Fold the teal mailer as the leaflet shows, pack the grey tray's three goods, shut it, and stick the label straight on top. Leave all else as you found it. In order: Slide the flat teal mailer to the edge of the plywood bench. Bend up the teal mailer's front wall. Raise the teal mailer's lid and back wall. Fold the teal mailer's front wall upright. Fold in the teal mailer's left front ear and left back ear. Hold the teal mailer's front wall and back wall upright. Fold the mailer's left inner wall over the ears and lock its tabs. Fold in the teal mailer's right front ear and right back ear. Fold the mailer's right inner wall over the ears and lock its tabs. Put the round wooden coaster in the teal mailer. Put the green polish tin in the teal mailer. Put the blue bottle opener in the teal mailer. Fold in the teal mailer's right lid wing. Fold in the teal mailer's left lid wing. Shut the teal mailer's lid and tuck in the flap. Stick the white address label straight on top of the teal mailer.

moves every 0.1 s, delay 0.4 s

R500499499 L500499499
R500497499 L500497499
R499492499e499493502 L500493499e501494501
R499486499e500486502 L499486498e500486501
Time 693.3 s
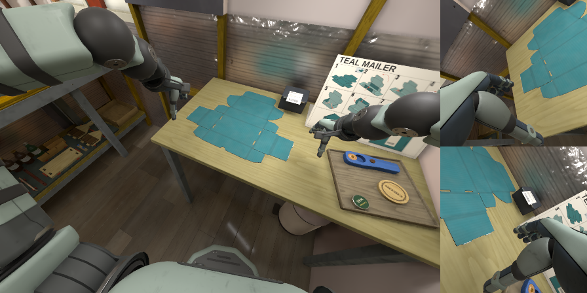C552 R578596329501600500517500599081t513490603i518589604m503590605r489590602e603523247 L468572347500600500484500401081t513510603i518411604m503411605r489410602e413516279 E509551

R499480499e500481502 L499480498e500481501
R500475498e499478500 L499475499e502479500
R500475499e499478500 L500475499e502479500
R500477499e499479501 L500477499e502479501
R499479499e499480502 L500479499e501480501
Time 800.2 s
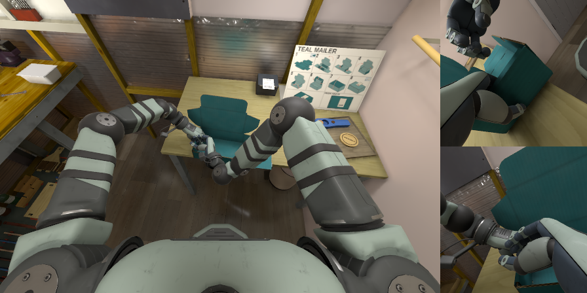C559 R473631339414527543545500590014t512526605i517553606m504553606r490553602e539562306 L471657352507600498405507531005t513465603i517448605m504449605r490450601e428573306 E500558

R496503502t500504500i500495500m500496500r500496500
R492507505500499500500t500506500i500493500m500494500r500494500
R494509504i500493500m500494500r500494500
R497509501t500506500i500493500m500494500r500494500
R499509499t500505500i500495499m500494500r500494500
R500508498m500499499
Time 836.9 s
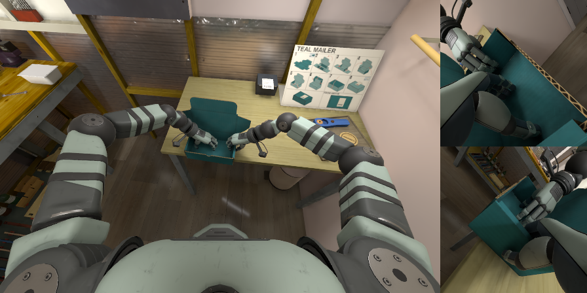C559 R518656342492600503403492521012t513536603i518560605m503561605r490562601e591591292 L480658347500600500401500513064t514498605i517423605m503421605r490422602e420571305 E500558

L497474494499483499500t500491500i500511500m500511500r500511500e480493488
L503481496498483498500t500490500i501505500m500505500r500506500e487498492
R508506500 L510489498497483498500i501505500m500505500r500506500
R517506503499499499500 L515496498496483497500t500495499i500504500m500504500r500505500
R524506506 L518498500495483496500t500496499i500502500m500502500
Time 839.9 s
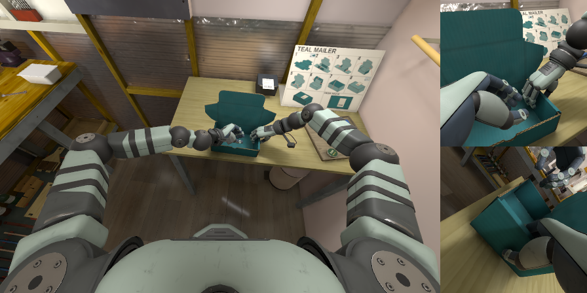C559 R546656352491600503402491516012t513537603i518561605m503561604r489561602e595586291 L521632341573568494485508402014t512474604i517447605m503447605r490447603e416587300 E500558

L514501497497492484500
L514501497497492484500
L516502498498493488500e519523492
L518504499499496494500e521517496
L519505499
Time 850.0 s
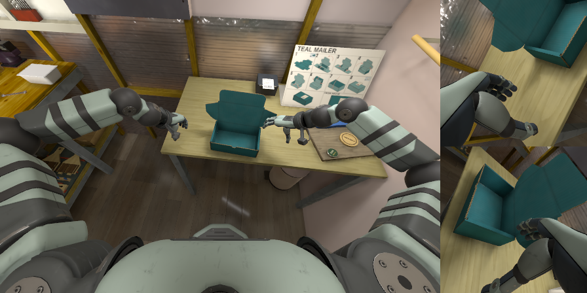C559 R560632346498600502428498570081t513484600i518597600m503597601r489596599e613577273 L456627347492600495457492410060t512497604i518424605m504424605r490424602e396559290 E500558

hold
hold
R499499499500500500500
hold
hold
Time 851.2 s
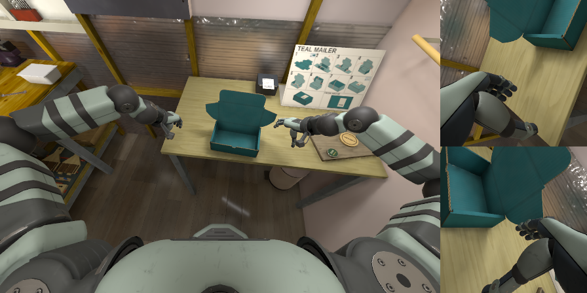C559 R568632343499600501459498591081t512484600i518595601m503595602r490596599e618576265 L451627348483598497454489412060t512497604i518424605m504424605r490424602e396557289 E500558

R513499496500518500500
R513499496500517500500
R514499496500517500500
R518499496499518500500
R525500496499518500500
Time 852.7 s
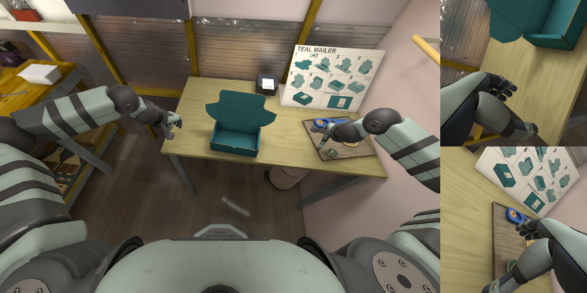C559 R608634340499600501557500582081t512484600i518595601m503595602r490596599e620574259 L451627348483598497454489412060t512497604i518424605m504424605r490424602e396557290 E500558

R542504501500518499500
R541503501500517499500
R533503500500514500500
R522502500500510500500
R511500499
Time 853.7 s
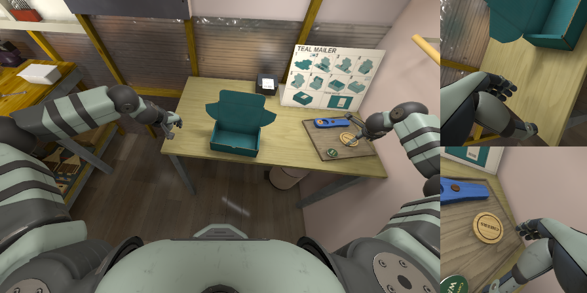C559 R648639341499600501592501538081t512484600i518595601m503595602r490596599e617575266 L451627348483598497454489412060t512497604i518424605m504424605r490424602e396557289 E500558

L498500499
L498500500
hold
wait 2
R504503507500495500500
R509508514501488500500
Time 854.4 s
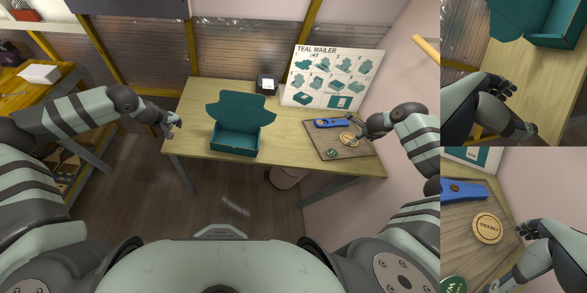C559 R648639341499600501592501538081t512484600i518595601m503595602r490596599e617575266 L451627348483598497454489412060t512497604i518424605m504424605r490424602e396557289 E500558

R511510517501485500500
R512510517500485499500
R512510518501485499500
R511509518501485499500
R510509516500485500500
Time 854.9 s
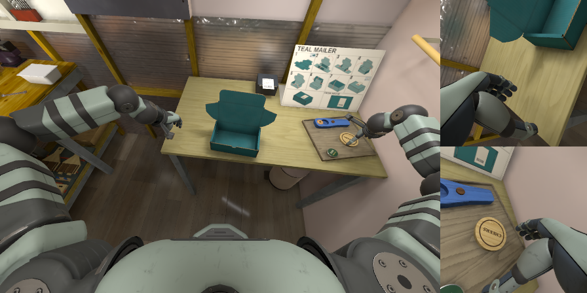C559 R651642346499600501586501551081t512484600i518595601m503595602r490596599e616576268 L451627348483598497454489412060t512497604i518424605m504424605r490424602e396557289 E500558

R509508513500487500500
R505503507501493499500
R501499501501498499500
hold
hold
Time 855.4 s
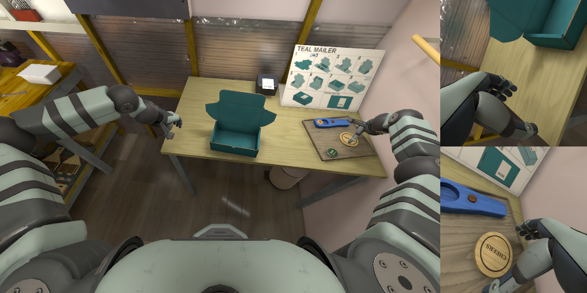C559 R657647355498600500570501571081t512484600i518595601m503595602r490596599e610578277 L451627348483598497454489412060t512497604i518424605m504424605r490424602e395557289 E500558

hold
L499500499
hold
R497499497
hold
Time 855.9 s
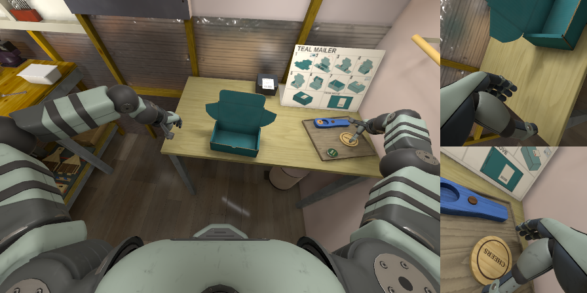C559 R659648356499600501567500574081t512484600i518595601m503595602r490596599e605579283 L451627348483598497454489412060t512497604i518424605m504424605r490424602e395557289 E500558

hold
hold
hold
R498510498
R498521498
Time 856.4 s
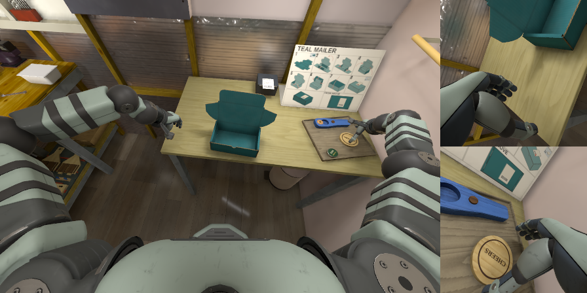C559 R659648356499600501567500574081t512484600i518595601m503595602r490596599e606579282 L451627348483598497454489412060t512497604i518424605m504424605r490424602e395557289 E500558

R498520499
R498516499e483516511
R498509498
R497505497
R497503496499500500500
R499499497
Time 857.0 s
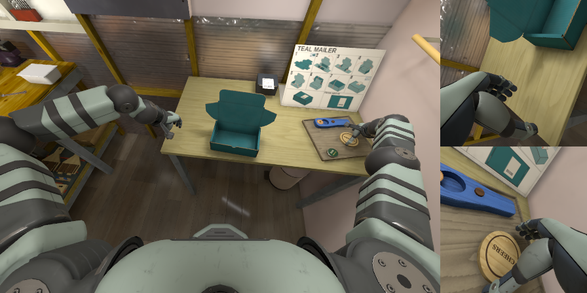C559 R659654356499600501567500574081t512484600i518595601m503595602r490596599e601583286 L451626348483598497454489412060t512497604i518424605m504424605r490424602e396557289 E500558

hold
hold
hold
hold
R498498497
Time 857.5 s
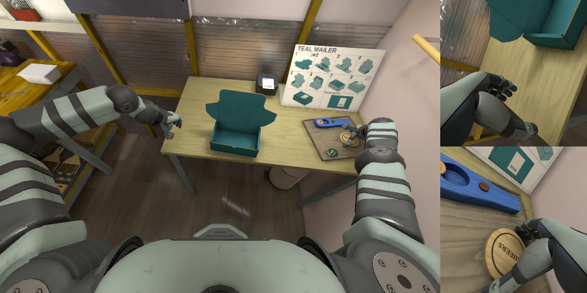C559 R659657356499600501567500574081t512484600i518595601m503595602r490596599e598587288 L451627348483598497454489412060t512497604i518424605m504424605r490424602e396557289 E500558

R498497497
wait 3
Rt500503502i500496502m500496502r500496502
Rt500506503i500493504m500492503r500493503
Rt500509504i500491504m500490503r500490503
Rt500511503i500489503m500489502r500489502
Rt500502501i500498501m500501501r500496501
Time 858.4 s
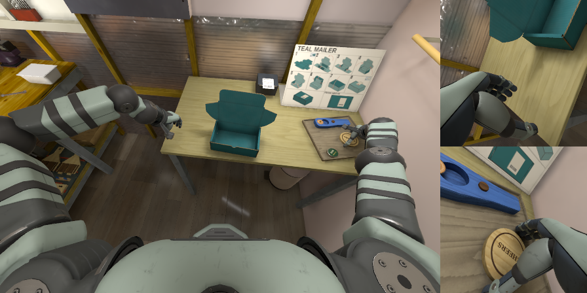C559 R659657356499600501567500574081t512484600i518594601m503595602r490596599e598587288 L451627348483598497454489412060t512497604i518424605m504424605r490424602e396557289 E500558

Rt500506502i500498501m500499501r500497500
Rt501515503i500493502m500498500
Rt501522503i499488502m500494500
hold
Rt500521502i499486502m500492500r500497500
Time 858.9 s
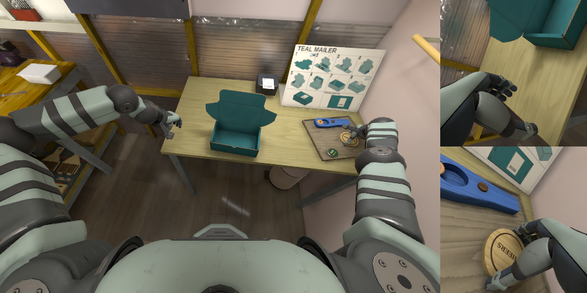C559 R659657356500600501567500574080t512493604i518585605m504586605r490584602e598586288 L451627348483598497454489412060t512497604i518424605m504424605r490424602e396557289 E500558

hold
Rr500497500
Rr500497501
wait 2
R498483497e520479488
R496467497500499500500e532463477
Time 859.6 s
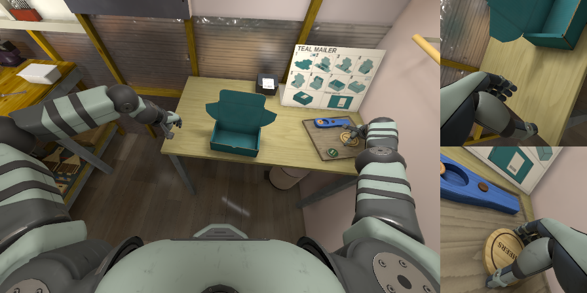C559 R659657356499600501567500574077t512495605i518584605m503585605r489581602e598586288 L451627348483598497454489412060t512497604i518424605m504424605r490424602e396557289 E500558

R488463495501495500500
R477471492501491500500
R465479492500487500500
R455488491500484500500
R451493490500482500500
R452494490500481500500
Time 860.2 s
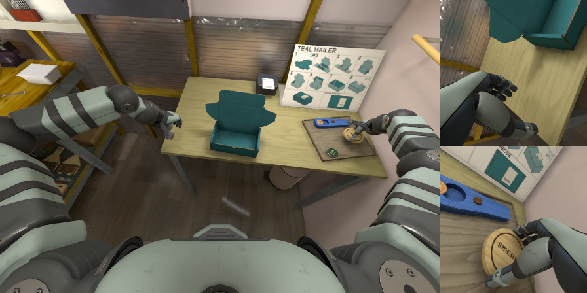C559 R654644355500600501562499578077t513495605i518584606m503585605r489581603e612572275 L450627348483598497454489412060t512497604i518424605m504424605r490424602e395557289 E500558

R452493490500481500500
R452493489500481500500t499521502r501499500
R453493489500482500500
R453494489500482500500
R453494490500481500500e502502495
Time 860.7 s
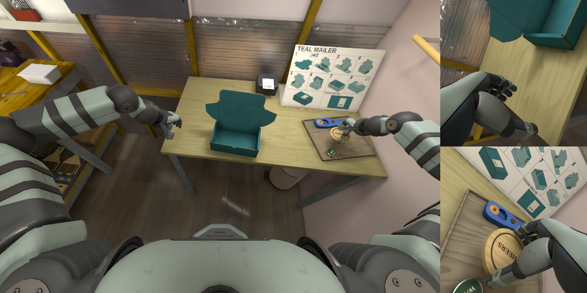C559 R632640351500600501537499593077t513495605i518584606m503585605r489581603e619568263 L451627348483598497454489412060t512497604i518424605m504424605r490424602e396557289 E500558

R453494490500481501500
R453493489500482501500
R453493489500482500500
R453494489500482500500
R453494490500482500500
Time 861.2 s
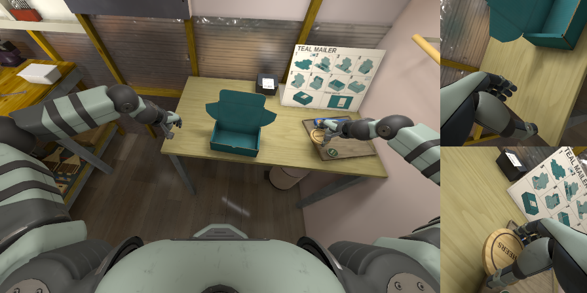C559 R607637346500600501502499600077t512495605i518584606m503585605r490582602e622567257 L451627348483598497454489412060t512497604i518424605m504424605r490424602e396557289 E500558

R453494490500482500500
R453493490500482500500
R453494492500483500500e493499518
R452495496500486500500e489501524
R450498503500491500500
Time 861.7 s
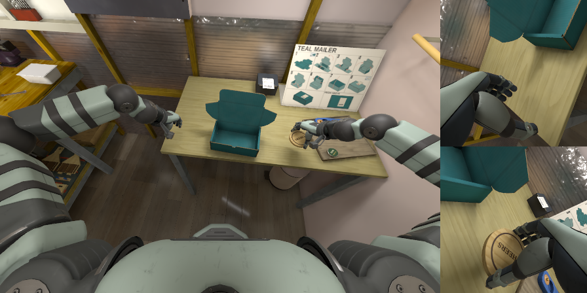C559 R579633341500600501465499594077t512495605i518584606m503585605r490582602e620565260 L451626348483598497454489412060t512497604i518424605m504424605r490424602e396557289 E500558

R448499510
R447500514
R447500514
R448501514
R448500514e460503536
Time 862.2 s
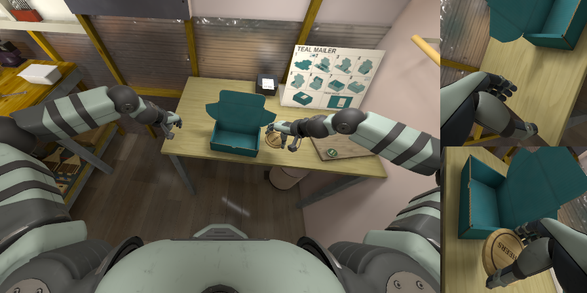C559 R552633342500600501446499584077t512495605i518584606m503585605r490582602e613565275 L451627348483598497454489412060t512497604i518424605m504424605r490424602e396557290 E500558

R448500514
R449501514t500520502i500487502m501492501r499498500
R458500512
R470500508
R484499503
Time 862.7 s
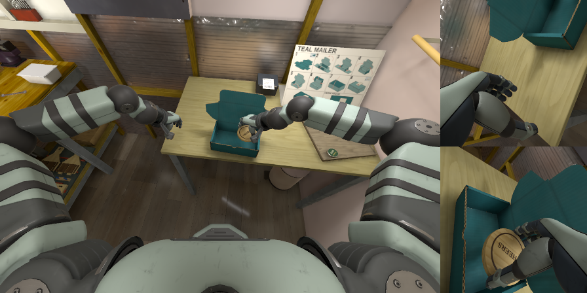C559 R526633350500600501446499584077t512495605i518584606m503585605r490582602e598564291 L451627348483598497454489412060t512497604i518424605m504424605r490424602e396557289 E500558

hold
R501499499
hold
hold
hold
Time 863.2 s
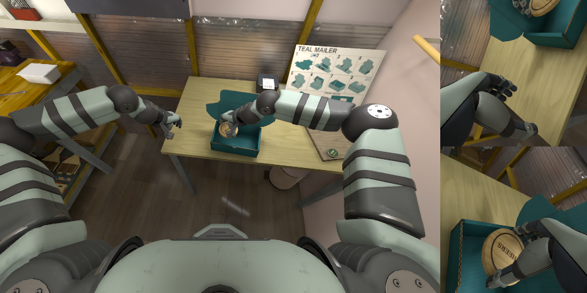C559 R509633355500600501446499584077t512495605i518584606m504585606r489581602e580564301 L451627348483598497454489412060t512497604i518424605m504424605r490424602e396557289 E500558

R501500499
R503500500
R504500500m500492501r501498500
hold
hold
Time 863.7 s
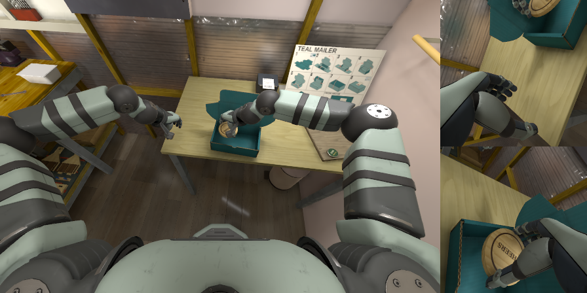C559 R509633355500600501446499584077t512495605i518584606m504585606r489581602e580564301 L451627348483598497454489412060t512497604i518424605m504424605r490424602e396557289 E500558

R500501500
R500513502
R501526504e496518503
R501532504e496523502
R501533504
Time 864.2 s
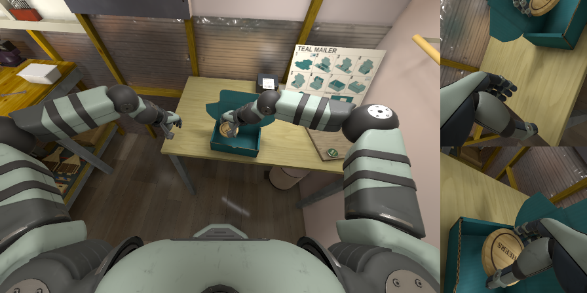C559 R509634356500600501446499584077t512495605i518584606m504585606r489581602e580564301 L451627348483598497454489412060t512497604i518424605m504424605r490424602e396557289 E500558

R501531502
R501527499t501520502i498488502m499492500
R500520498
R500513499
R500506499
